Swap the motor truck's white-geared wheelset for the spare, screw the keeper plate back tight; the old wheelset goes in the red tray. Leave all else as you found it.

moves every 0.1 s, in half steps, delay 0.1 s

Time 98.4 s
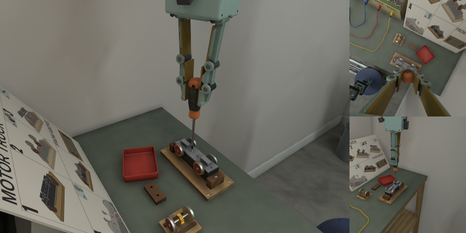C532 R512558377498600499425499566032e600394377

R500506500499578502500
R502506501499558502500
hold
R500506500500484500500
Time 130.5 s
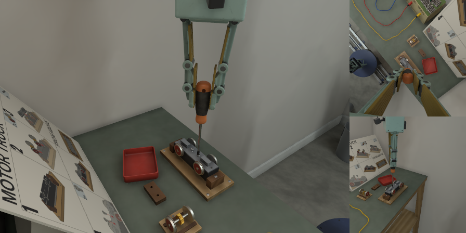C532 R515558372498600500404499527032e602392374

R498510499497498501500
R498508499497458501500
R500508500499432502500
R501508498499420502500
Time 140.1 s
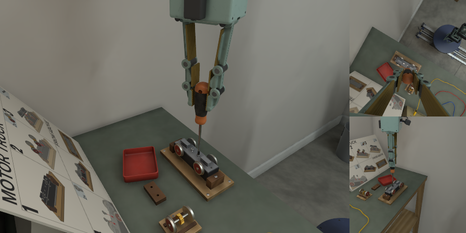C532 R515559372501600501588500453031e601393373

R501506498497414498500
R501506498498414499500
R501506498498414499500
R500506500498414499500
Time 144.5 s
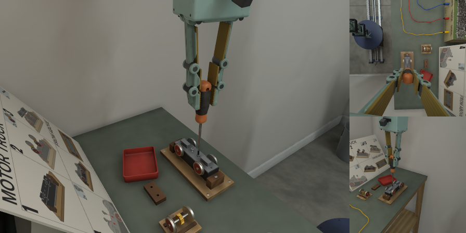C532 R516558372499600500404499471031e602392373

R500500500499582502500
R501500498499580502500
R500502500499572502500
R497506501500544500500
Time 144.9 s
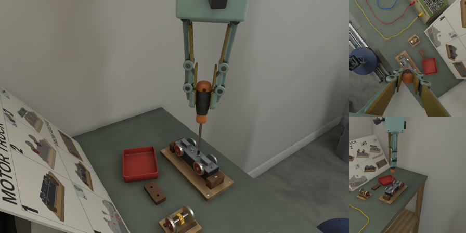C532 R516558371498600501405498530031e602392373

R500508500499506502500
R500506500499464502500
R500506500499434502500
R498506499498420499500
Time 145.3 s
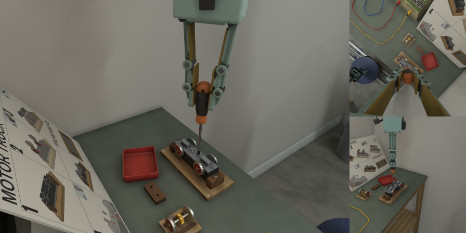C532 R516559372498600501403498525031e602392373

R500506500500416500500
R500506500499416502500
R500506500499416502500
R498506499499418502500
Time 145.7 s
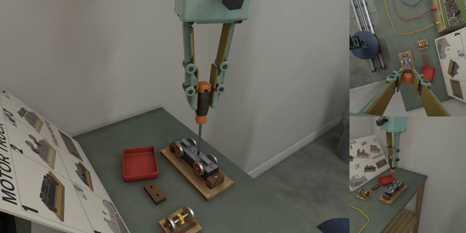C532 R516558372499600500404499473031e602393374

R498506499499418502500
R500506500499416502500
R498506499499416502500
R499506497499416502500
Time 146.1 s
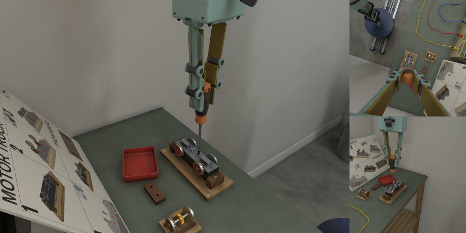C532 R516558372500600499436499423031e601393374

R499506497499418502500
R499506497497416501500
R498506499497416501500
R498506499496418502500
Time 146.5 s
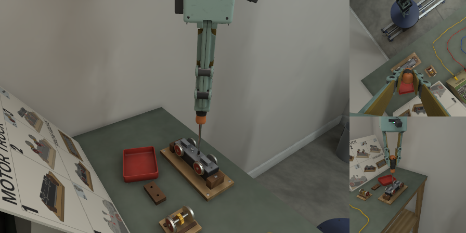C532 R516558372501600500492500400031e601393374

R501506498496418502500
R499506497497416501500
R499506497497414501500
R499506497497412501500
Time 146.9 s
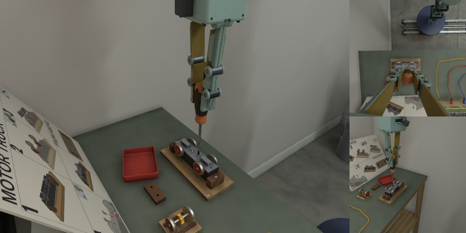C532 R515558372501600500550500414031e601393373

R501506498496414499500
R501506498496414499500
R501506498497414498500
R503506499498414499500
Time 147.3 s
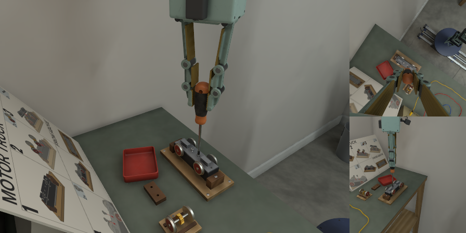C532 R515558372501600501592499460031e600393373

R501506498498414499500
R501506498498414499500
R500506500498414499500
R500506500498414499500
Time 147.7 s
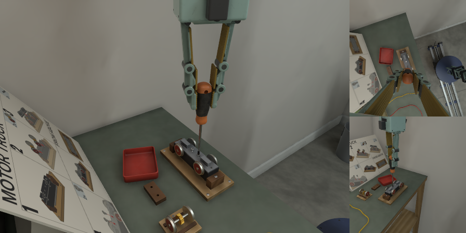C532 R515558372501600501598499522031e601393373

R502506501498414499500
R500506500498414499500
R501506498500414500500
R501506498500416500500
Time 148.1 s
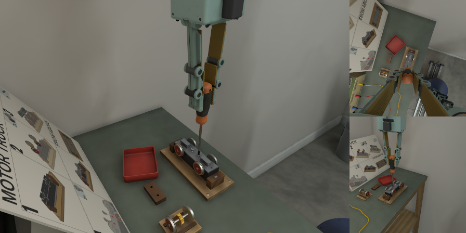C532 R515558372501600501566499575031e601393373

R500506500500426500500
R500506500498456499500
hold
hold
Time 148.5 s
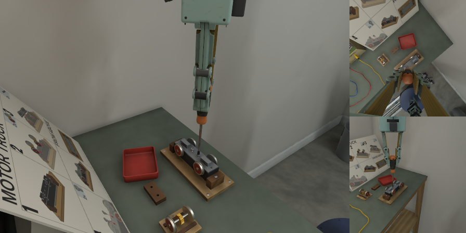C532 R515558372500600502523498597031e601393373

R501488498
R502470501500502500500
R505460511495522504500
R507468522487546508500
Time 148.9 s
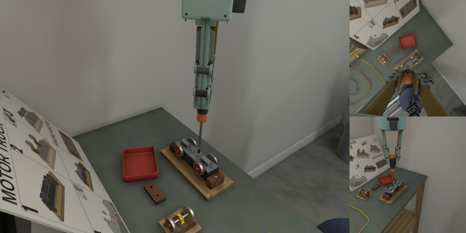C532 R516556372500600502523498597031e603392373

R510486534479570512500
R513502541475588515500
R514510546471596514500
R515512545469598510500
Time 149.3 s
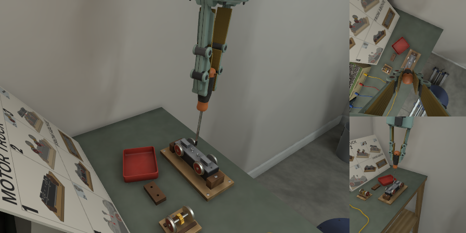C532 R517552378490599491565513575031e610386381

R511512540467588506500
R510512531471574504500
R508514530472566502500
R508514527470564498500
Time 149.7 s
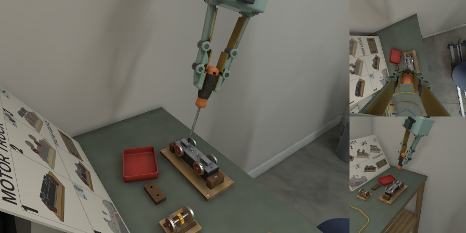C532 R520555387473594479595530508031e616384392

R508514527466564496500
R506516526463562497500
R505516528461564497500
R504518529457568495500
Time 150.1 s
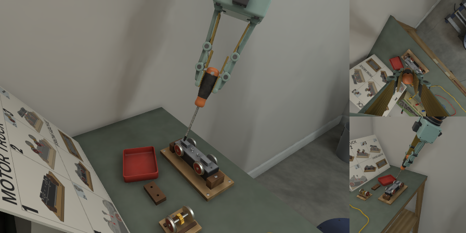C532 R522558392464589472589524462031e615385399

R506522531451570490500
R505526535440576488500
R501530540431580486500
R500532542427580483500
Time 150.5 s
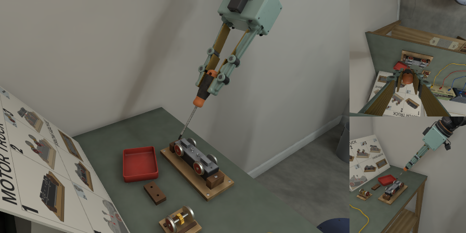C532 R523563399452580464556496418031e612390411

R500534539423576481500
R498536538420572478500
R498536538418568477500
R497538537418560475500
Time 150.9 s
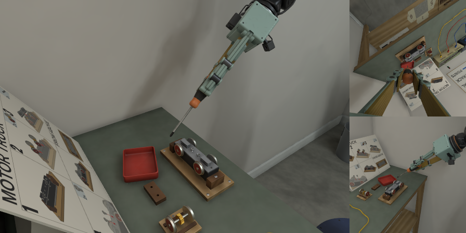C532 R523570407439565454500443418031e604403430

R494538533416554473500
R493540531416548473500
R493540531416546473500
R493540531417540472500
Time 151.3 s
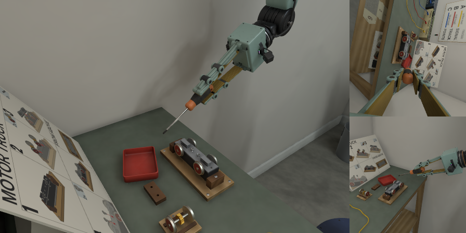C532 R521579415429545447457411482031e594427453

R491540528417534472500
R490542525416530471500
R488542524416528471500
R488540524416526471500
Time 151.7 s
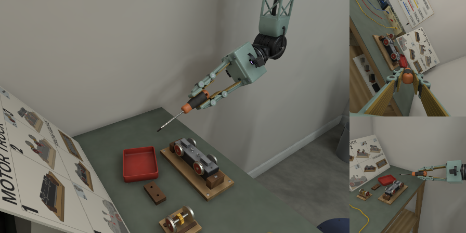C532 R519588421423528442441433546031e589450467

R488538521418522470500
R487540518421518470500
R489548512438514477500
R493558510457510485500
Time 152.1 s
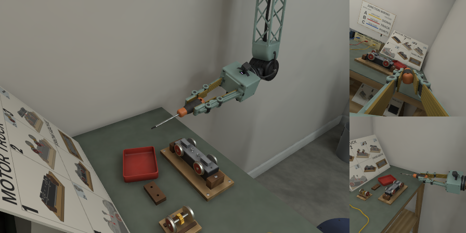C532 R517595425420513442440480578031e585466474

R497556505479506492500
R499548502
R501536498501502498500
R500526500
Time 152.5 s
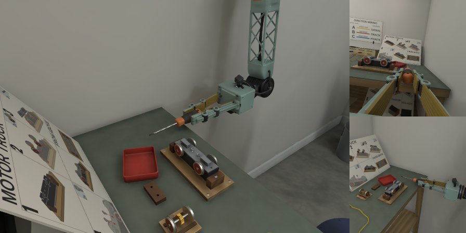C532 R516607427418506443443500582031e582483478

R500514500
hold
hold
hold
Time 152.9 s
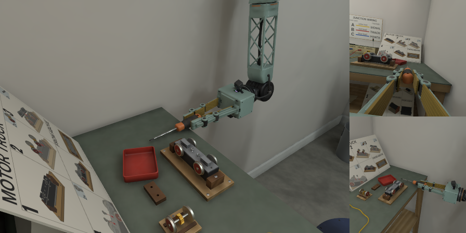C532 R516610426418507443443500582031e581486478

R500500500500502500524
hold
hold
hold
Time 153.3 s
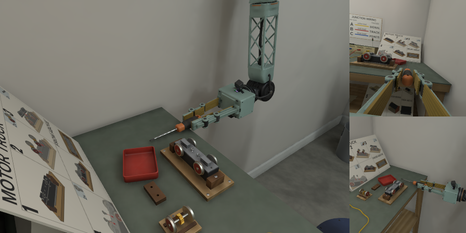C532 R516610426417508444444500583045e581486478

hold
hold
R500492500
R502476501
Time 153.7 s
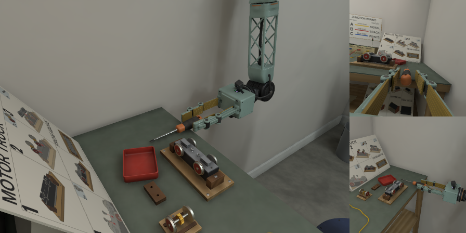C532 R516610426417507444444500583056e581486478

R503458499501500498505
R506438492502498494500
R504436473506496485525
R500452451511492474500
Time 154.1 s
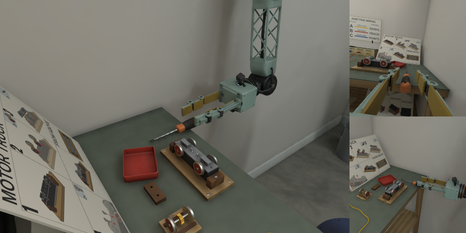C532 R516602426417509444444501583061e583476476

R496470432515490464533
R494476425517492461500
R496474422520494460500
R495474419523494463518
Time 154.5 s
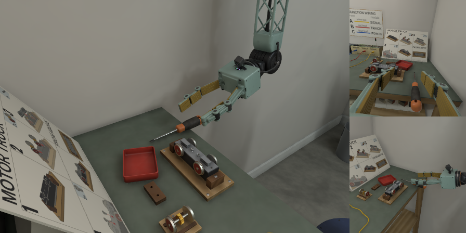C532 R516594413425532443441506581103e583449459

R494474418527494465500
R495474416527496465515
R495472416528498466500
R497470417531500470500
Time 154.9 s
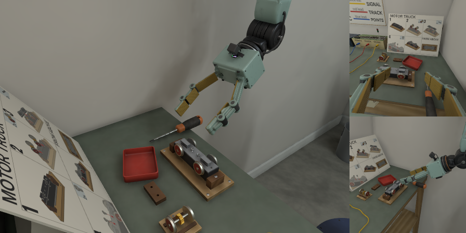C532 R515589396438559448441508580127e585423431

R494476421530502474500
R495484426528504478500
R496500443520502485500
R499516470513500492500
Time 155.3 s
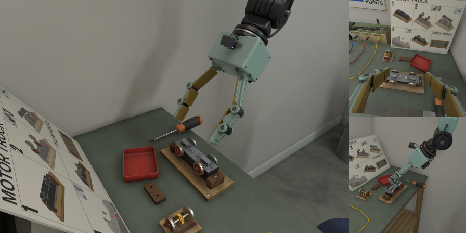C532 R514584379450578463443503582126e591405402

R498522492
R498512499500500500500
R500502500
hold
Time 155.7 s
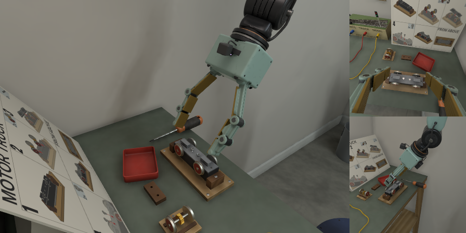C532 R513587375453582467443500582127e589405396

hold
hold
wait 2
R502514501
R502526501
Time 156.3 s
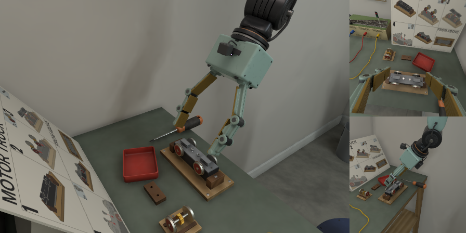C532 R514588375453582467443500582126e589406396

R500532500
R503530499
R503526499
R500520500
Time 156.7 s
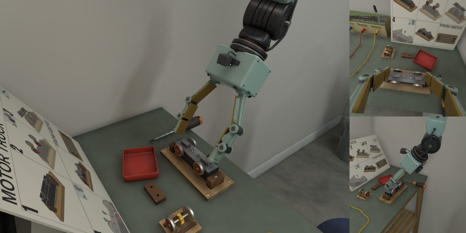C532 R514593375453582467443500582126e585410397

R500512500
hold
hold
R500498500500500500460
R500500500500500500460
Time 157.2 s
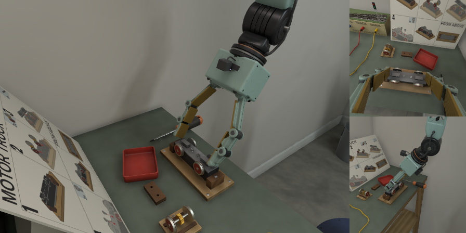C532 R514596375453582467443500582126e583412398

R500500500500500500460
hold
R500500500500500500460
R500500500500500500490
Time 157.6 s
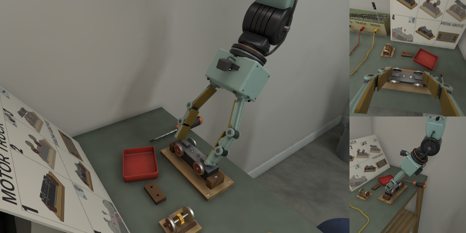C532 R514595375453582467443500582111e583412397

R500500500500500500490
R500500500500500500490
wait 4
R500498500
R500494500
R500490500
R500488500
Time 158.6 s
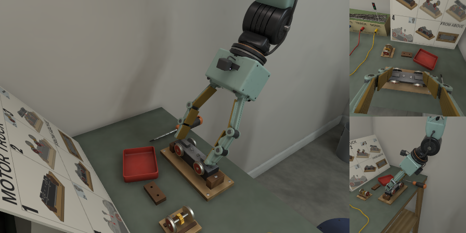C532 R514595375453582467443500582111e584411397

R500492500
hold
hold
R500484500
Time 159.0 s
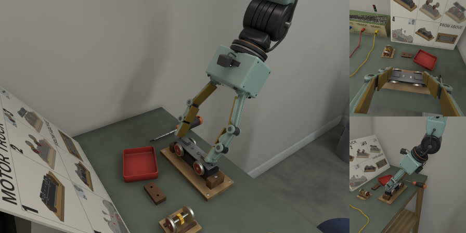C532 R514593375453582467443500582111e585410397

R503470502
R521468512
R536478525
R551492538
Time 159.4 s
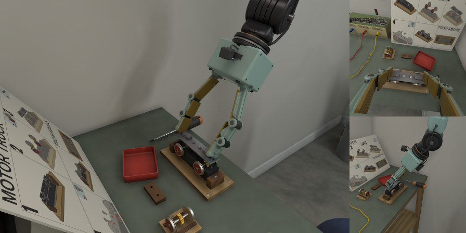C532 R516589376453582468443500582111e589406397

R560508544
R549532534
R531552522
R513562509
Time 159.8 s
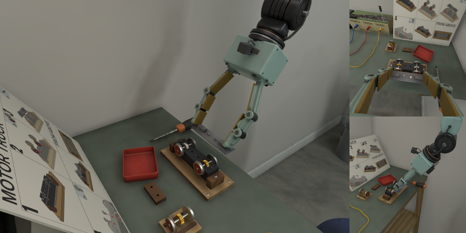C532 R527590384452581467443500582111e591406406

R505560503
R500546500
R500530500
R501514498
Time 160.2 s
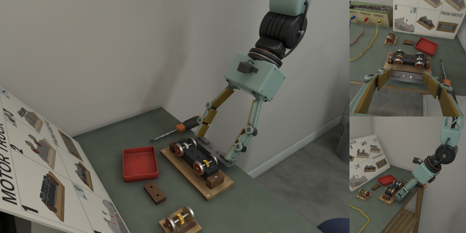C532 R528602385453582467443500582111e583416410

hold
hold
R502500501
hold
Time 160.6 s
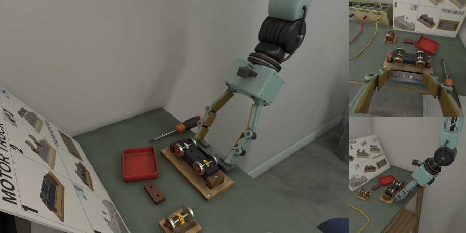C532 R528604385453582467443500582111e581417409

hold
hold
R500508500
R500514500
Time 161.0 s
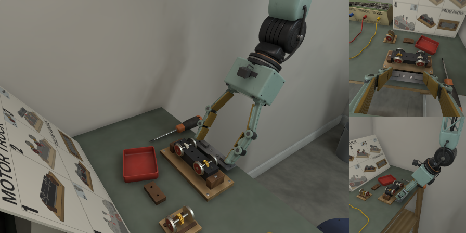C532 R529604385453582467443500582111e581418410

R498516499500502500500
R500512500
R500510500
R500508500
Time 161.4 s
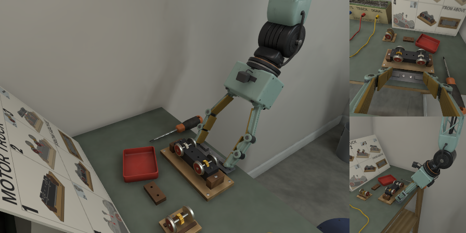C532 R529607385453582468444500583111e579420410

R500504500
hold
hold
hold
R500500500500500500514
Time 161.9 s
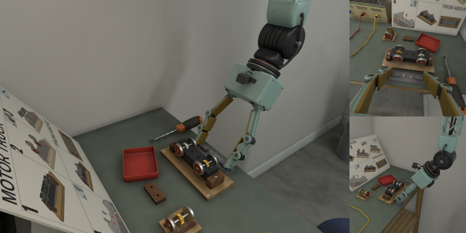C532 R529608385453582468444500583111e578421410

hold
hold
hold
hold
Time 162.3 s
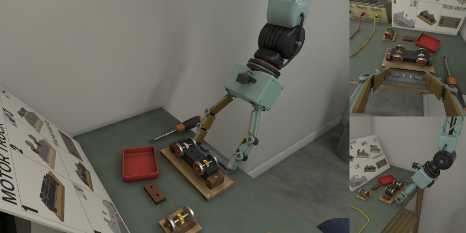C532 R529608385453582468444500583125e578421410

hold
R500490500
R500474500
R497452501
R491432499
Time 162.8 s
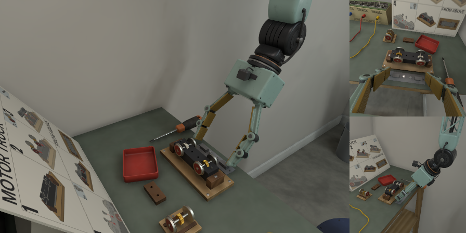C532 R528603385452582468444500583125e582416409

R485424497499502497497
R482430497500506493500
R480450498499516487488
R480476498501530481500
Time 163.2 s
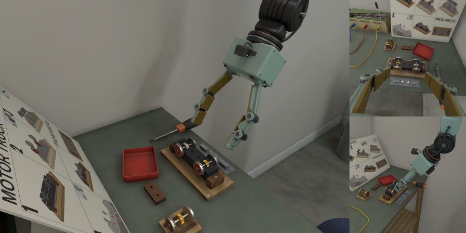C532 R525589385454583469447502585117e591406405

R480492498502536480486
R482496497503536482500
R486494500503534485500
R487496498505534486500
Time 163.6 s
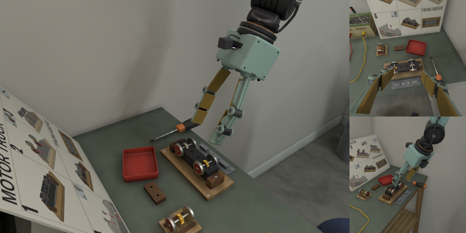C532 R522587385460590480471508595099e594401395

R487498498504530488486
R491498499503520492500
R492496502504512498500
R496498499503510499500
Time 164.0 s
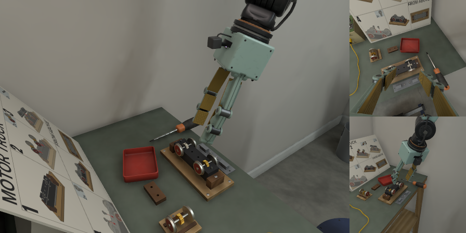C532 R519587384464593489489507599085e595399389

R496498499503508499500
R494498501503508499500
R496498499501508498500
R498498499501508498500
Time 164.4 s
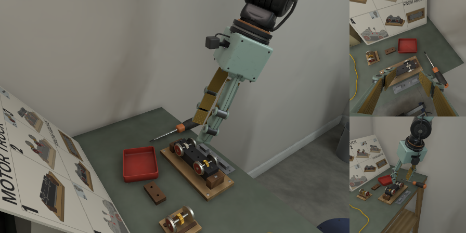C532 R519587384464593493496506600085e595399386

R497498501501508498500
R496498499503508499500
R494498501503510499500
R496498499501510498500
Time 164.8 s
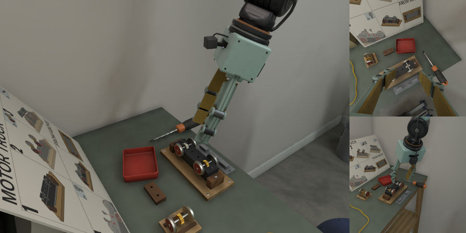C532 R518586384465593497503505600085e595399384

R494498501501508498500
R494498501504508498500
R496498499502508497500
R497498498501508498500
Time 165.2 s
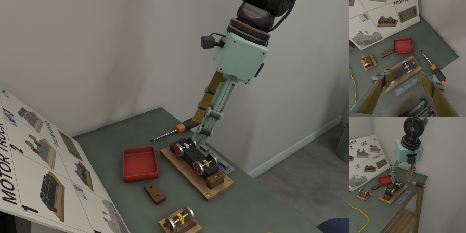C532 R517586384466594500509503600085e594399382

R498498499501508498500
R498500499501508498500
R496500499503508499500
R494498501503512499488
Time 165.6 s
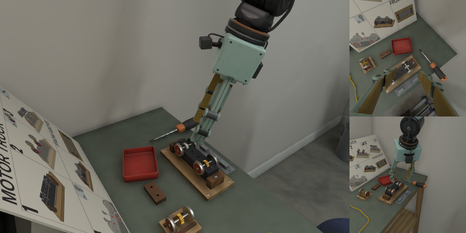C532 R517586384467594502515503599085e594399380

R494498501504516501500
R490496500505518503500
R490496500507520505500
R491496499507520505500
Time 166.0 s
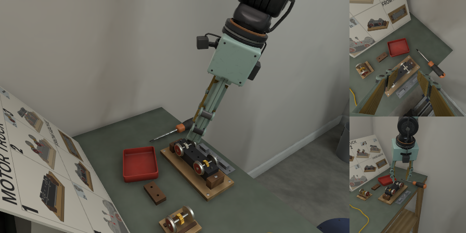C532 R515586384468594508526501597073e594399377

R490496500508522503500
R491496499506520502500
R491498499504520501500
R491498499505524503500
